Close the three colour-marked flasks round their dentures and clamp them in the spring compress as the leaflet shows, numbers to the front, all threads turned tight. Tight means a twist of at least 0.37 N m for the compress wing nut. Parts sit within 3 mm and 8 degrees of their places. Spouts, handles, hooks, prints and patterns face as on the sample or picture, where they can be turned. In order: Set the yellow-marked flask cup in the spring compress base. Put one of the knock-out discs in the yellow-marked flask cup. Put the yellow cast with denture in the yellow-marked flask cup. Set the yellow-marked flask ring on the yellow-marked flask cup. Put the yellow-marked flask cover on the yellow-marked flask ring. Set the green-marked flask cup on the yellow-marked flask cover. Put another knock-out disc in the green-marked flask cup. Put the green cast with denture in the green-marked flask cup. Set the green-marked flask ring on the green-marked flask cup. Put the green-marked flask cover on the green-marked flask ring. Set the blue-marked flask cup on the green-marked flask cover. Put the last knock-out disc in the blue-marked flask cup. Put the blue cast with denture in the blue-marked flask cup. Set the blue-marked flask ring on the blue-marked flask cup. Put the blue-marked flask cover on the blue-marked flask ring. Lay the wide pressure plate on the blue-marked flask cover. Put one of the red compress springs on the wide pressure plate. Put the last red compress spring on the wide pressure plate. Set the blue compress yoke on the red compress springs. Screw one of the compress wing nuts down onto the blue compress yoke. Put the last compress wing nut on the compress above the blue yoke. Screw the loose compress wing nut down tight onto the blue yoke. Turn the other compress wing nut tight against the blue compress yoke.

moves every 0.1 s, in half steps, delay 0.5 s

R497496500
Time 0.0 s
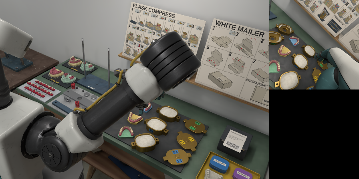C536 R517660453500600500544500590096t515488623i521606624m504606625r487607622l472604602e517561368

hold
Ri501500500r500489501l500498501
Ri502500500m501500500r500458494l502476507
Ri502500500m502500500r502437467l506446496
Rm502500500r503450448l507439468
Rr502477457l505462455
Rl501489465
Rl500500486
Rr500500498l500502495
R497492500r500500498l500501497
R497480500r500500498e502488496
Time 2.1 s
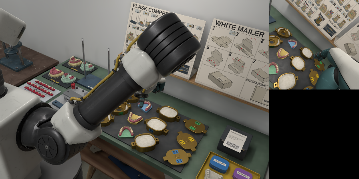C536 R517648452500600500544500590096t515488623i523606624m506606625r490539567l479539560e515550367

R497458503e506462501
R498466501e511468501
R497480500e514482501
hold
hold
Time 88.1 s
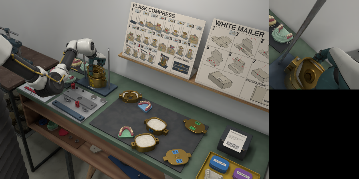C536 R451697572499600500543500590078t515499625i524593626m506591625r490542556l478541551e414657475

hold
hold
hold
R499496496
R499502496
R499506496
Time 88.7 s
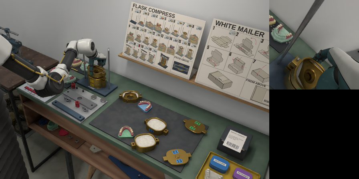C536 R452697572500600500543500590078t515499625i524593626m506591625r490542556l478541551e414657475

R499506498
R498504499
R498502499
R498500499
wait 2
R499496498t503540497i498479500m499479497r500501500
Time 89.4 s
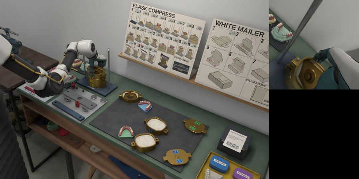C536 R452699572500600500543500590078t515499625i524593626m506591625r490542556l478541551e414657475

Rt501517501i499491501m500491500
R499494498t500499500i500501500m500501500r500499500
Rt499497500i500503500m500503500r500499500
Rt499496500i500504500m500505500
Rt500495499i500506500m500510500r500500503l500500502
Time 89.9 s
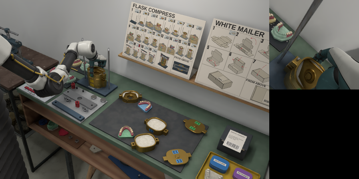C536 R452700572500600500543500590078t515499625i524593626m506591625r490542556l478541551e414657475

Rt500496499m500508500r500499503l500499503
Rt500499500m500504500r500499507l501498506
hold
Rl500500503
Rr500500502l500500502
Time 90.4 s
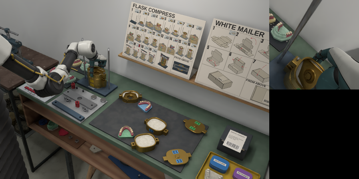C536 R452700572500600500543500590088t515494625i523597626m506596625r490542556l478541551e414657475

R496496499r500500502
hold
Rr500500502l501500501
hold
hold
R497472497l500500501
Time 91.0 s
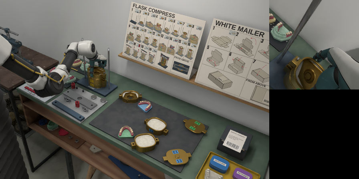C536 R452700572500600500543500590094t515492624i524601626m506602626r490541564l478540557e414657475

R496450495
R493444483500494500500
R488460466500488500500t500505500i500494500m500495500
R483478434500478500500t500511500i500488500m500489500
R482486407500470500500t500511500m500489500
R491492386500464500500t500510500i500490500m500489500
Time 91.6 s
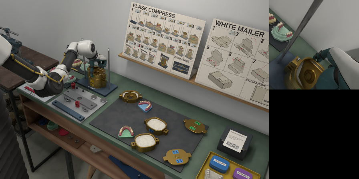C536 R452699572500600500543500590094t515492624i524601626m506602626r490541566l479539559e414657475

R500492384500462500500t500511500i500489500m500488500
R506496396500466500500t500511500i500489500m500488500
R504504418499472502500t500510500i500489500m500488500
R501530452499482502500t500509500i500495500m500495500
R500554479499490502500t500502500i500496500m500496500
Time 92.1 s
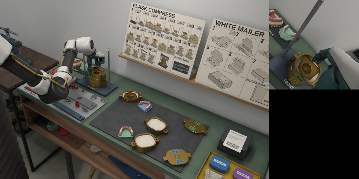C536 R450691562500600500532500595074t515502625i523590626m506592626r490541566l479539560e423656461

R497570497t500503500
R498566501500498500500t500503499i500496499m500497499r500500499
R498546501t501513498i500493499m500493498r500500497l500500498
Rt500501500i500501500m500499500r500499500l500499500
Ri500503500m500502500
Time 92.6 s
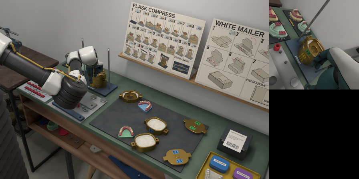C536 R450692540501600500507500600043t515517625i523575626m506575626r490541566l479539560e446635436

Rm500504501l500500501
Ri500501500
hold
hold
R499498502
